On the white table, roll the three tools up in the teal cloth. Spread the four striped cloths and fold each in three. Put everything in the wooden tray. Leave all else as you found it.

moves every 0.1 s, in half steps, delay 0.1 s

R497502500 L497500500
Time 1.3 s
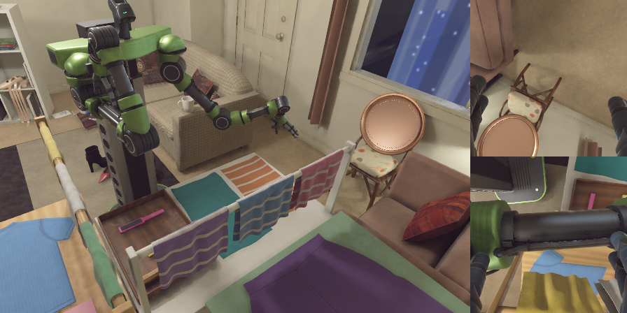C536 R386625506500600500576500435126t500425646i512574647m488574647e424650471 L589736634548588505432533566126t500575645i512426647m488426647e491709620

R497498500 L498496501
R497486500e500476500 L498484501e504480499
R496468501e500458500 L498466501e504462499
R496448501e502438499 L497446500e504446499
R496438501e502428499 L497434500e506438498
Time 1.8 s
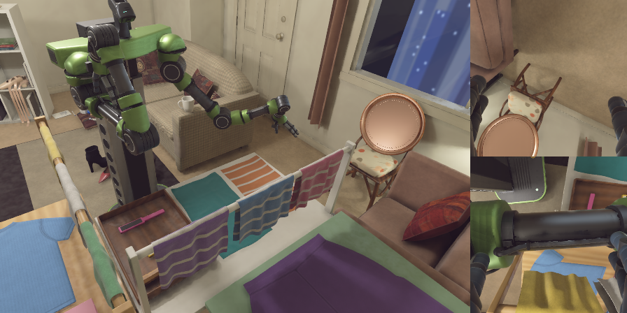C536 R386622506500600500576500435126t500425646i512574647m488574647e424645471 L589733635548588505432533566126t500575645i512426647m488426647e492705620

R496436501e502426499 L497434500e506438498
R497442500e502432499 L500438500e506438498
R497446500e500436500 L498444501e504440499
R497448500e500438500 L498446501e504440499
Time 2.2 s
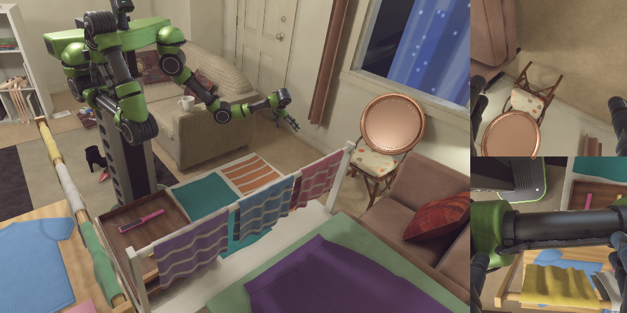C536 R386612506500600500576500435126t500425646i512574647m488574647e424635471 L589723634548588504432533566126t500575645i512426647m488426647e492695620

R497446500e500436500 L497444500e504440499
R496448501e500438500 L497446500e503442498
R496456501e500448500 L497454500e502444499
R496472501e500464500 Le500456500
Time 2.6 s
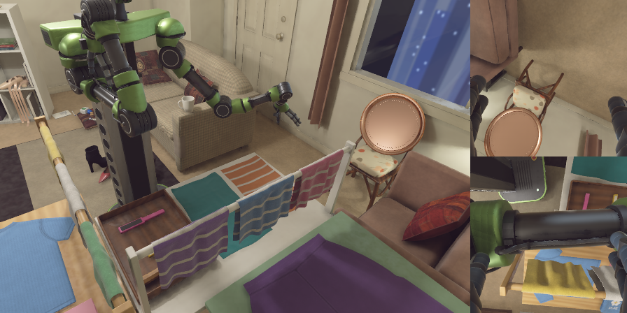C536 R386603506500600500576500435126t500425646i512574647m488574647e424626471 L589714634548588504432533566126t500575645i512426647m488426647e492687620

R497488500
hold
L497498500
hold
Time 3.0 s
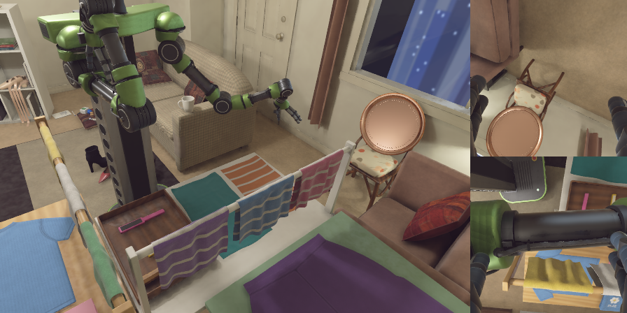C536 R386600506500600500576500435126t500425646i512574647m488574647e424625471 L589712634548588504432533566126t500575645i512426647m488426647e491684620

hold
hold
B502500499
B508500495
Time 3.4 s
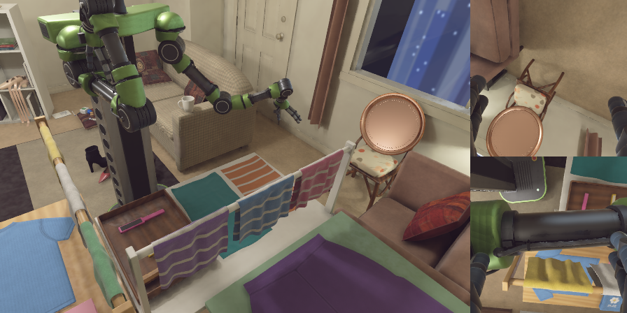C536 R386600506500600500576500435126t500425646i512574647m488574647e424625471 L589711634548588504432533566126t500575645i512426647m488426647e491684620

L500500500 B518500488
B530500481
B540500476
B547500472
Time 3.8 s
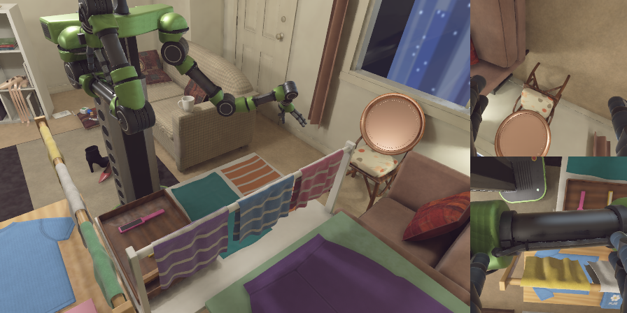C536 R390600499500600500573500432126t500425646i512574647m488574647e426625462 L599711617548588502436534569126t500575645i512426647m488426647e501683607

B551499469
B552499467
B550499468
B546499470
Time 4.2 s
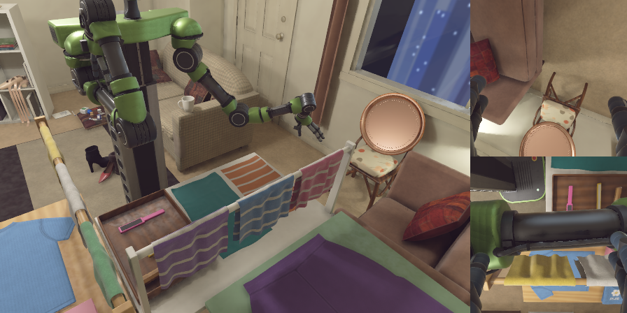C536 R398601482500600500566501425126t500425646i512574647m488574647e430624444 L616711582548588498442533575126t500575645i512426647m488426647e517684582

B540499475
B532500481
B521500487
B510499493
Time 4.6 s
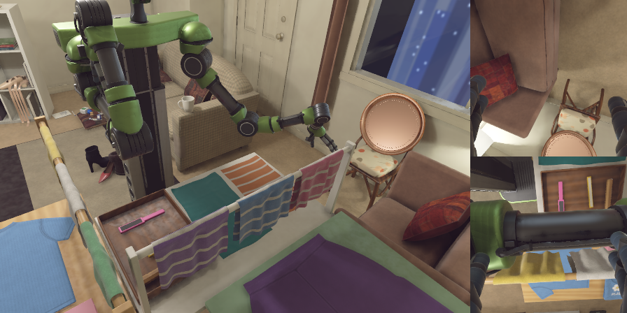C536 R401600473500600500562500421126t500425646i512574647m488574647e432624432 L625711559548588495447533578126t500575645i512426647m488426647e527684565

hold
hold
hold
hold
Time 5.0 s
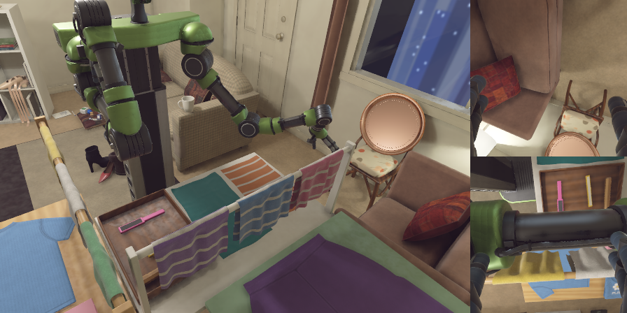C536 R400600473500600500562500421126t500425646i512574647m488574647e431624431 L625711558548588495447534578126t500575645i512426647m488426647e527684563

hold
hold
hold
hold
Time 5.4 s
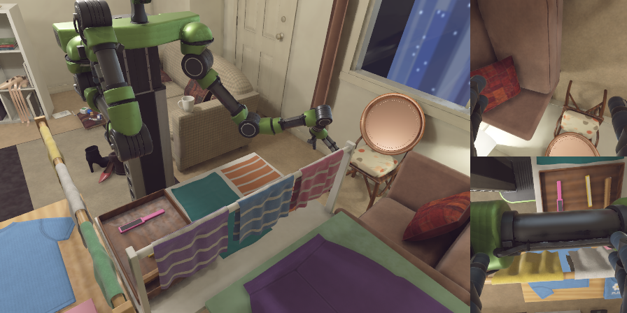C536 R401600472500600500562500421126t500425646i512574647m488574647e431625431 L625711558548588495447533578126t500575645i512426647m488426647e527683563

hold
R501502504
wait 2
L494504487500508500500t500499500i500501500m500501500
L485508468498516501500t500498500
L473512440500528503500t500492503i500506502m500506502
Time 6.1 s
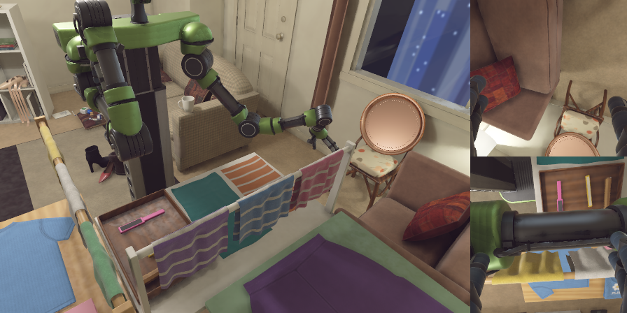C536 R401600472500600500562500421126t500425646i512574647m488574647e432625431 L625711557548588494448533579126t500574646i512427647m488427647e527684563

L462514420498536504500t500497500i500503500m500503500
L456516410498542504500t500490503i500508502m500508502
L452514408497546505500t500501498i500501499m500501499
L449516410497546505500t500497501i500503501m500503501
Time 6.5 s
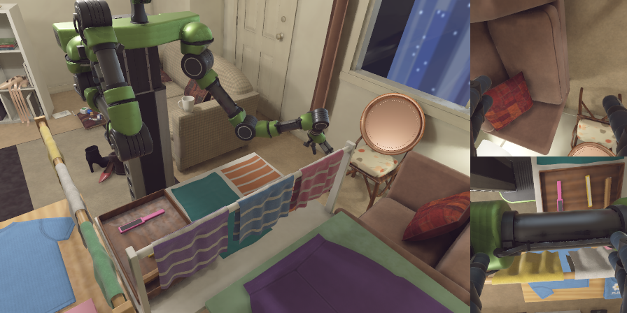C536 R401600472500600500562500421126t500425646i512574647m488574647e432625431 L619713544544589485464533587117t500567648i512433648m488433648e522687559

L447514414498546504500t500487502i500510502m500510502
L442514421498546504500t500499500i500500499m500500499
L439512426498546504500t500492501i500506501m500506501
L434510433499548506500t500506497i500496498m500496498
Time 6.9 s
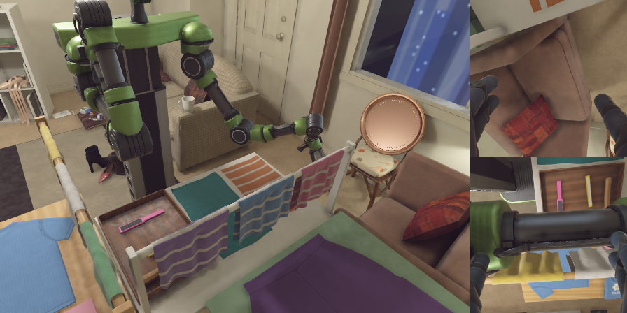C536 R401600472500600500562500421126t500425646i512574647m488574647e432625431 L610715529536589473486533593107t500562648i512437648m488437648e516691556

L429508439499546506500t500499500i500502500m500502500
L427508443501546504500t500487501i500511501m500511501
L425508444501546502500t500500499i500501499m500501499
L425508444501548502500t500501499i500499499m500499499
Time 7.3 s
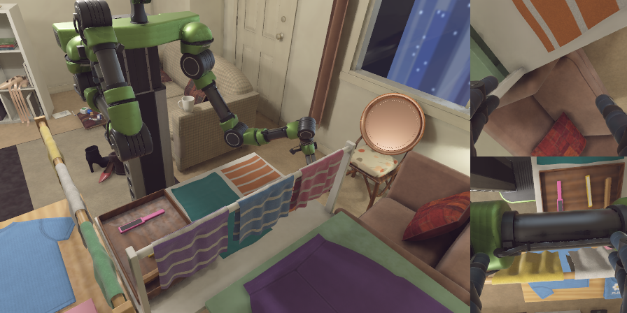C536 R401600472500600500562500421126t500425646i512574647m488574647e432625431 L600716520527590466507533594101t500559648i512440648m488440648e511694555

L425506444501548502500t500493499i500506500m500506500
L426506446502546503500t500500499i500500499m500500499
L426506446502546503500t500489500i500510500m500510500
L429506446502546503500t500501499i500499499m500499499
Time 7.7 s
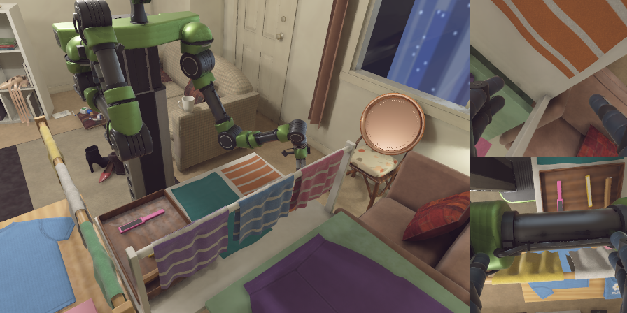C536 R401600472500600500562500421126t500425646i512574647m488574647e432625431 L587717509516591462533532589093t500554647i512444648m488444648e503698554

L431504448501548502500t500504499
L430504451503548500500
L431502455504546499500t500502499
L428502460504546499500t500493500i500504500m500504500
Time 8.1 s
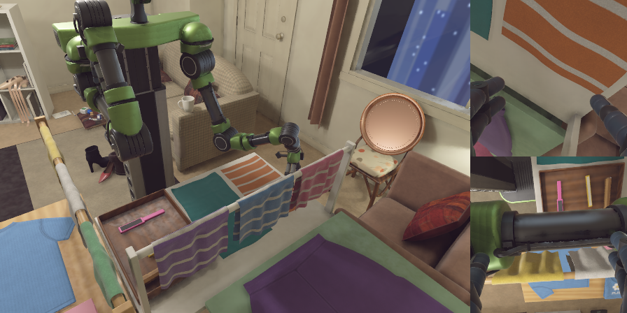C536 R401600472500600500562500421126t500425646i512574647m488574647e432625431 L575717500505592460555531578095t500556646i512444647m488444647e498700553

L427502466506546498500t500499500i500502500m500502500
L424500471506546498500t500495500i500505500m500505500
L421500478505546496500t500485499i500512500m500512500
L419500482504546499500t500498500i500501500m500501500
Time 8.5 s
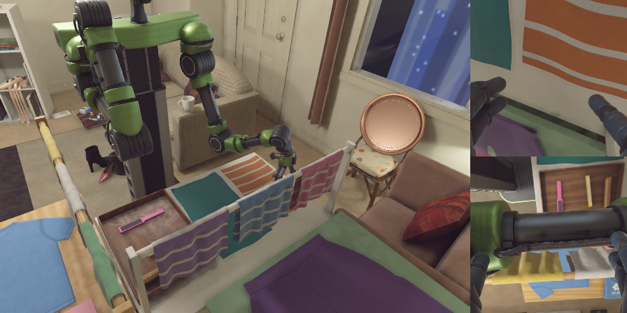C536 R401600472500600500562500421126t500425646i512574647m488574647e432625431 L563717495496593464574527562086t500551646i512448647m488448647e492702553

L420502487504546499500t500490500i500509500m500509500
L424502488506546498500t500506500i500497500m500497500
L427502492505546496500t500504499i500500499m500500499
L430500492505546496500
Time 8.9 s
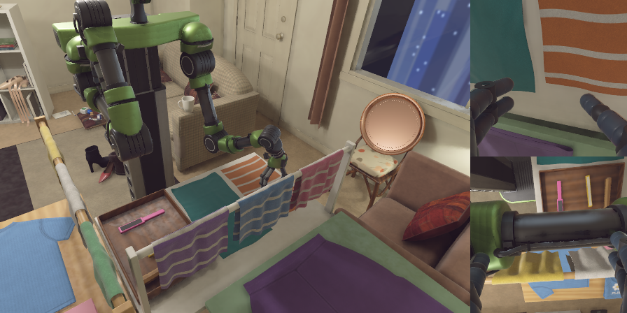C536 R401600472500600500562500421126t500425646i512574647m488574647e432625431 L550717492489594469587524542075t500546646i512454647m488454647e486704555

L429500495506546495500t500500499
L431498496505546493500t500494500i500503500m500503500
L432498498507546492500t500497500
L433496502507546492500t500492500i500507500m500507500
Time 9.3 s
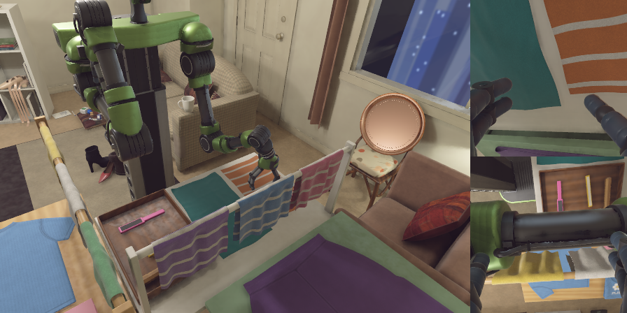C536 R401600472500600500562500421126t500425646i512574647m488574647e432625431 L539717491485596475596520519074t500545645i512454646m488454646e480705557

L434496504507546492500t500499500i500503500m500503500
L435494505505546493500t500495500i500504500m500504500
L437494507505544493500t500499500i500501500m500501500
L439494510505544491500t500500501
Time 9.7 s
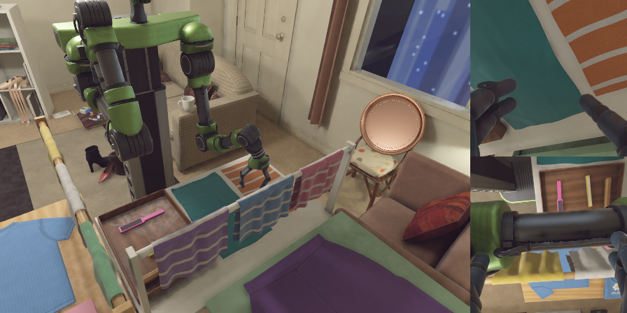C536 R401600472500600500562500421126t500425646i512574647m488574647e432625431 L528716491484597483599516495065t500541645i512459646m488459646e476707560

L440494512505546491500t500499500
L444494514505546491500t500495500i500503500m500503500
L446494512506544488500t500497500
L447492514506544488500t500493499i500506500m500506500
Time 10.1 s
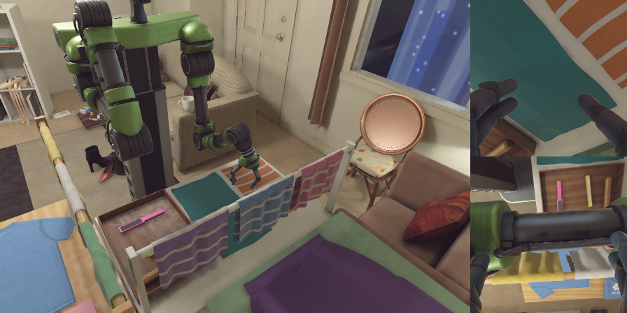C536 R401600472500600500562500421126t500425646i512574647m488574647e432625431 L519714492486598490595511471061t500539645i512460646m488460646e471708564

L450490514504544486500t500485497i500513499m500513499
L451488516504544486500t500497500i500502500m500502500
L452488517504544486500t500494499i500506499m500506499
L454488519504544486500t500506502i500498501m500498501
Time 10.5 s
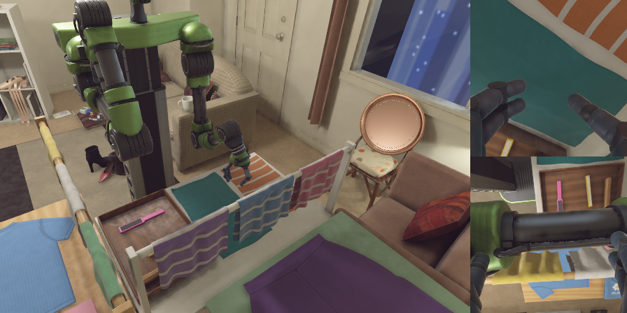C536 R401600472500600500562500421126t500425646i512574647m488574647e432625431 L511713494492600496586505449045t500530644i512468646m488468646e468708569

L457488519506544488500t500504501
L464490519504538489500i500498501m500498501
L472492517504530492500
L482496512
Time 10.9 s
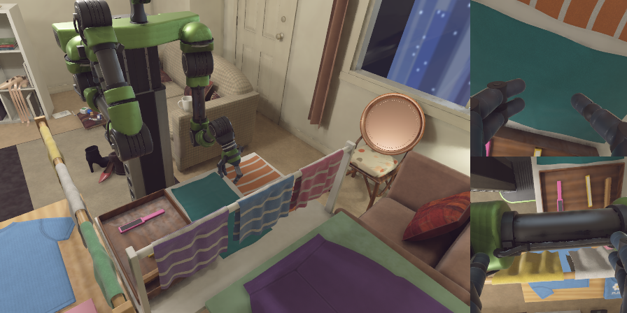C536 R401600472500600500562500421126t500425646i512574647m488574647e432625431 L504710497499600500572501431050t500533645i512467647m488467647e465709573

hold
hold
hold
hold
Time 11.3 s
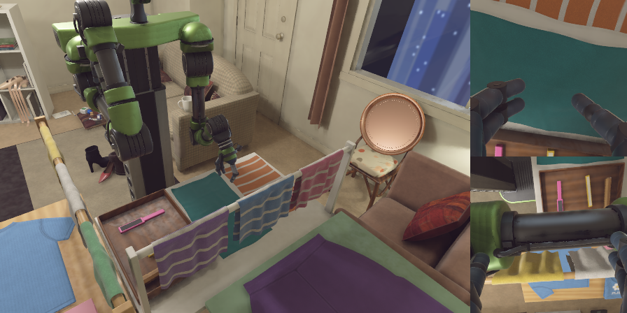C536 R401600472500600500562500421126t500425646i512574647m488574647e432625431 L502710498500600501568500427050t500534645i512467647m488467647e465709574

hold
hold
L501504504
hold
hold
L501502504
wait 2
L483504495
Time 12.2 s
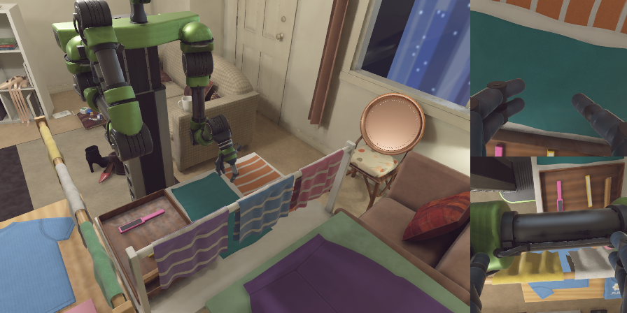C536 R401600472500600500562500421126t500425646i512574647m488574647e432625431 L502710498500600501568500427050t500534645i512467647m488467647e465709575

L466508486500502500500t500499500i500501500m500501500
L439514472
L418516461500504500500
L403518455i500501500m500501500
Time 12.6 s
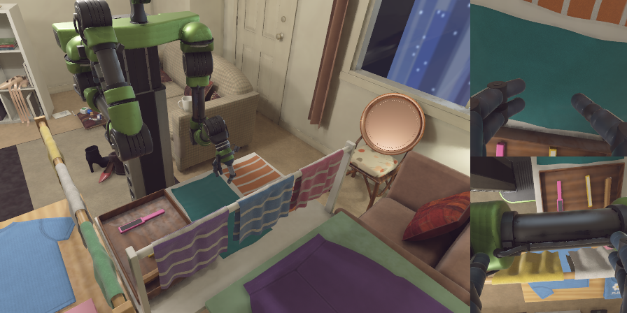C536 R401600472500600500562500421126t500425646i512574647m488574647e432625431 L497711495500600501568500426049t500533645i512467647m488467647e465709574

L396518452498504501500
L396520452498504501500t500499500i500502500m500502500
L396518450498504501500
L396518450498504501500t500496499i500504499m500504499
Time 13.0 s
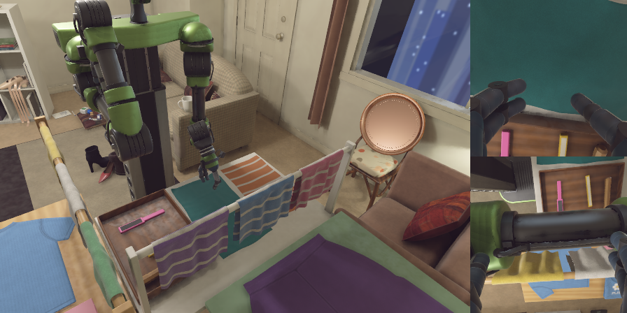C536 R401600472500600500562500421126t500425646i512574647m488574647e432625432 L480714487501600501566500425047t500533645i512468647m488468647e465708571

L395518451t500499500i500501500m500501500
L395520451498504501500
L396520452t500500501i500501500m500501500
L396520452498504501500i500501500m500501500
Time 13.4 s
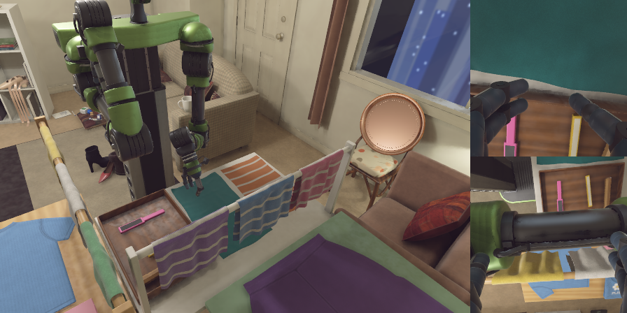C536 R401600472500600500562500421126t500425646i512574647m488574647e432625432 L463717479501600500565500424044t500531645i512470647m488470647e462708564

L396518452t500499500
L396518452498504501500
L395518451t500498500i500501500m500501500
L395518451501504502500t500499500
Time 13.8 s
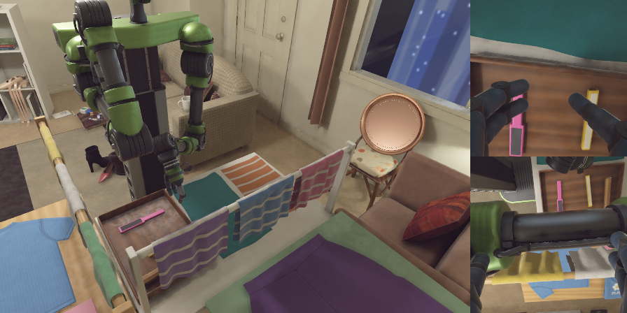C536 R401600472500600500562500421126t500425646i512574647m488574647e432625432 L447720470501600500563500423042t500530646i512471647m488471647e458706556

L397518451501504502500
L412516460
L431512468498502501500
L458508482
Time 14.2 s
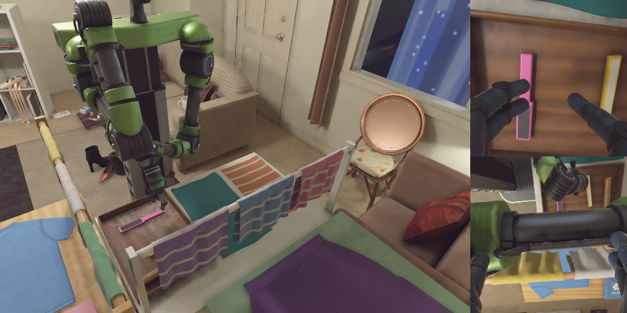C536 R401600472500600500562500421126t500425646i512574647m488574647e432625432 L431722463501600501562500421041t500529646i512471647m488471647e452703547

L478504492
hold
hold
hold
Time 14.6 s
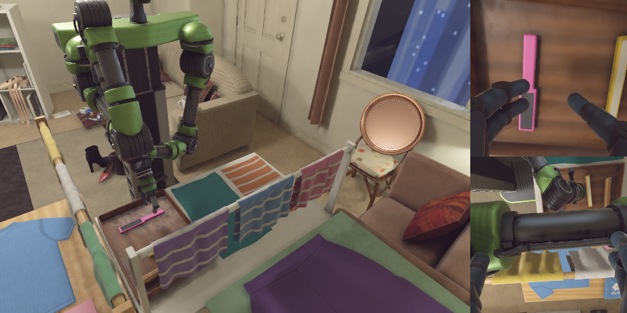C536 R401600472500600500562500421126t500425646i512574647m488574647e432625432 L427723460500600500562500421041t500529646i512471647m488471647e450703546

L494508502
L484514502t500502500i500499500m500499500
L471524502
L462530500t500503500i500497500m500497500
L454536500i500498500m500498500
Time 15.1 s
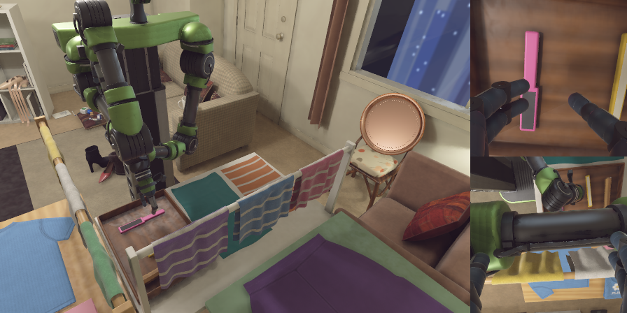C536 R401600472500600500562500421126t500425646i512574647m488574647e432625432 L424725460500600500562500421043t500531646i512471647m488471647e449703546

L452538500t500502500i500497500m500497500
L452538500
L453536499t500502500i500498500m500498500
L459532500
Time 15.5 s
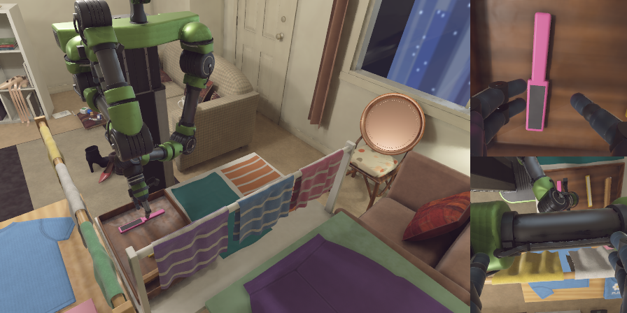C536 R401600472500600500562500421126t500425646i512574647m488574647e432625432 L417731460500600501562500421048t500533646i512468647m488468647e447702545

L467526500
L481518502
hold
L497504502
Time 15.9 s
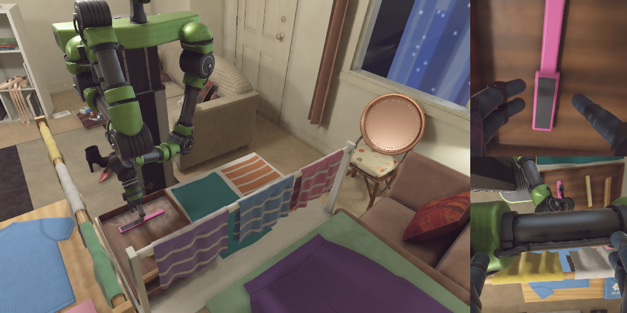C536 R401600472500600500562500421126t500425646i512574647m488574647e432625432 L412735460500600500562500421050t500534646i512467647m488467647e445701545

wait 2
L500504503
L500510503
L500518503
L498524501
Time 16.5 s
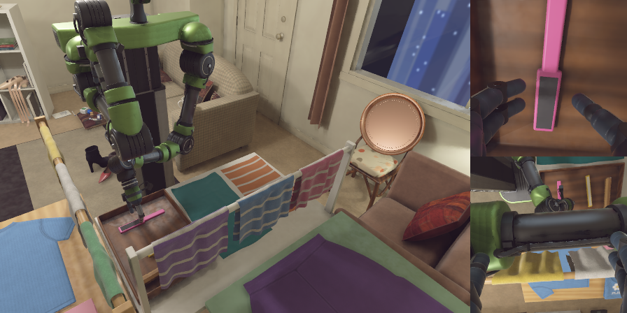C536 R401600472500600500562500421126t500425646i512574647m488574647e432625432 L412735460500600500562500421050t500534646i512467647m488467647e445701545

L498528501
L500528503
L500528503
L500528503
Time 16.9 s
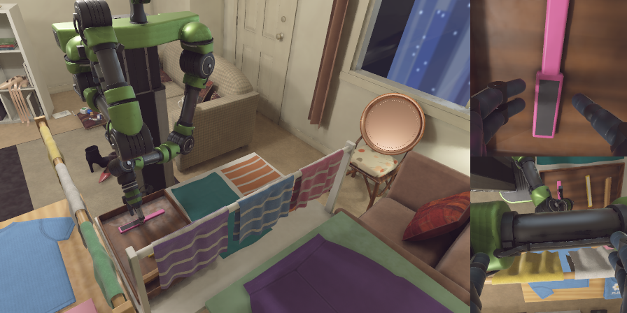C536 R401600472500600500562500421126t500425646i512574647m488574647e432625432 L411740460500600500562500421050t500534646i512467647m488467647e446702546

L500526503
L500520503
hold
L500506503
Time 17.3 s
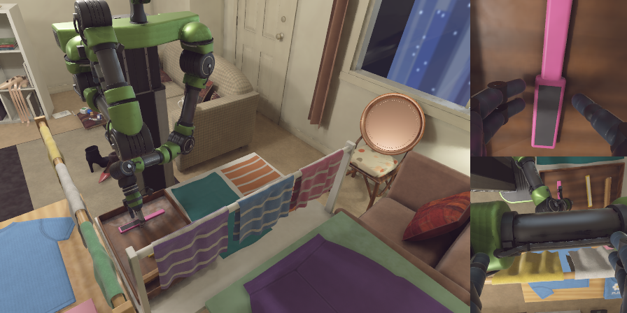C536 R401600472500600500562500421126t500425646i512574647m488574647e432625432 L411743460500600500562500421050t500534646i512467647m488467647e446702546

hold
hold
Lt500495500i500505500m500505500
hold
Lt500495500i500505500m500505500
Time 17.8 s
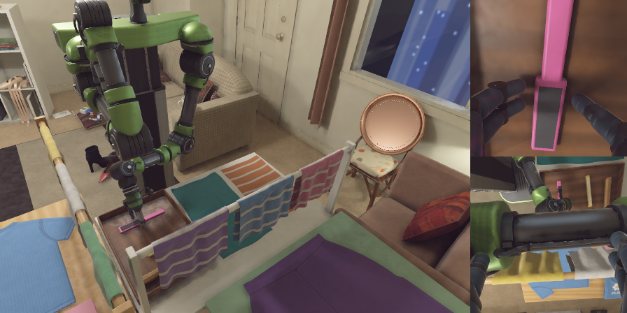C536 R401600472500600500562500421126t500425646i512574647m488574647e432625432 L411744460500600500562500421045t500532646i512469647m488469647e446702546

Lt500495500i500505500m500505500
Lt500495500i500505500m500505500
Lt500495500i500505500m500505500
Lt500495500i500505500m500505500
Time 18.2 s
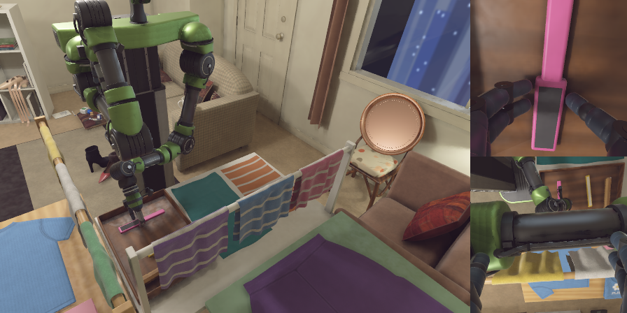C536 R401600472500600500562500421126t500425646i512574647m488574647e432625432 L411744460500600500562500421033t500526646i512475647m488475647e446702546

Lt500499500i500505500m500502500
Lt500497499i500502499m500503499
Lt500492497i500505498m500506498
Lt500488496i500508497m500508497
hold
Lt500489497m500509498
Li500508498
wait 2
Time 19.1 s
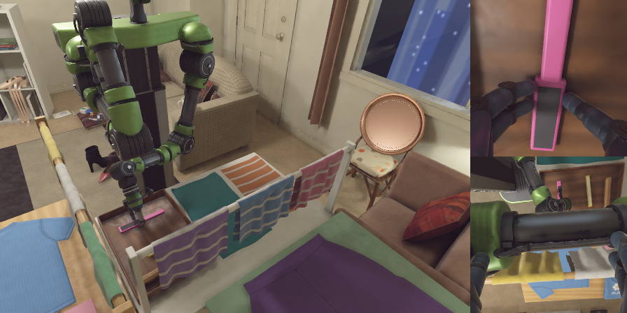C536 R401600472500600500562500421126t500425646i512574647m488574647e432625432 L411744460500600500562500421029t500523645i512478646m488477647e446702546

L500490503
L500476503
L501460502
L501448502
L502444503
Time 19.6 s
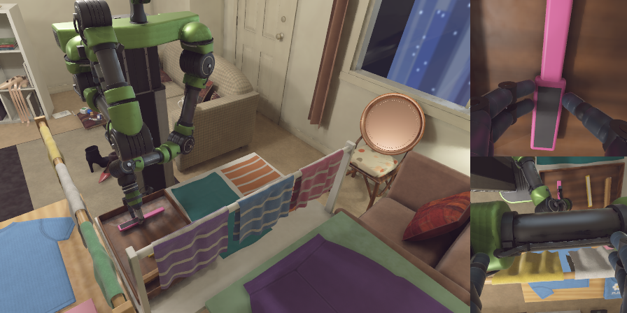C536 R401600472500600500562500421126t500425646i512574647m488574647e432625432 L411739460500600500562500421029t500523645i512477647m488477647e446702546

L508446507
L522454515
L543460525
L575466540
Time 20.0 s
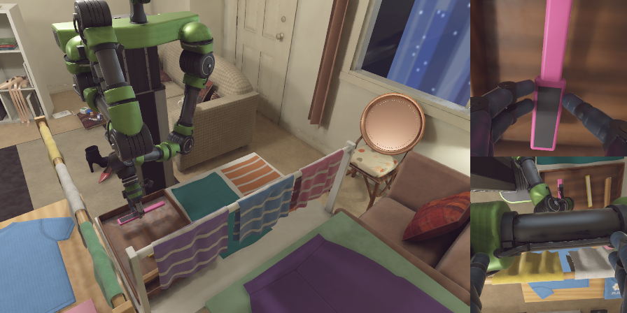C536 R401600472500600500562500421126t500425646i512574647m488574647e432625432 L414730461500600500562500421029t500523645i512477647m488477647e446702546

L602468552
L620476561
L627482563
L624492563
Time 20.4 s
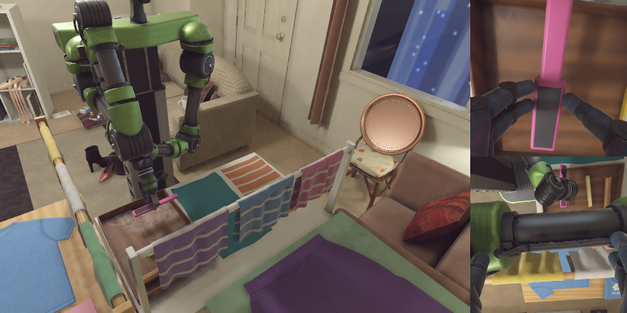C536 R401600472500600500562500421126t500425646i512574647m488574647e432625432 L431726470500600500562500421029t500523645i512477647m488477647e455706556

L621500560
L622506557
L620510555
L620514555
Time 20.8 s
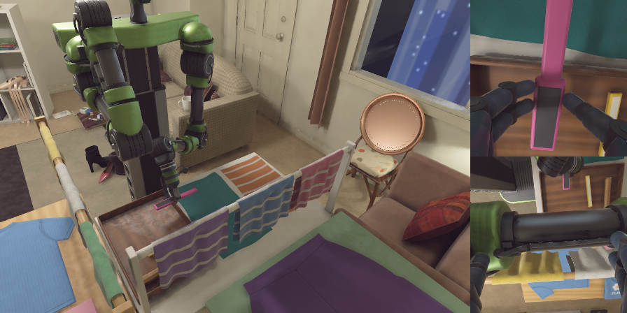C536 R401600472500600500562500421126t500425646i512574647m488574647e432625432 L451726479499600500562501421029t500523645i512477647m488477647e462708568

L616516553
L609520551
L601524547
L590534546
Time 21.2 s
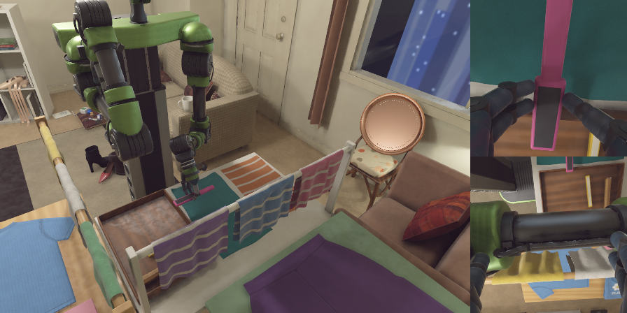C536 R401600472500600500562500421126t500425646i512574647m488574647e432625432 L468729487499600500562501421029t500523645i512477647m488477647e465708580

L580542543
L565554537
L549560530
L531558519
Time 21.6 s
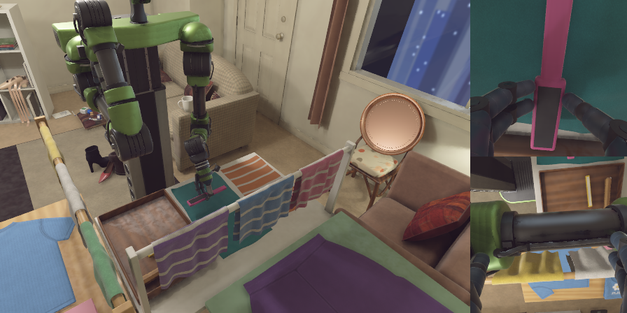C536 R401600472500600500562500421126t500425646i512574647m488574647e432625431 L480736493499600500562501421029t500523645i512477647m488477647e463708589

L514550512
L505538506
L501526502
hold
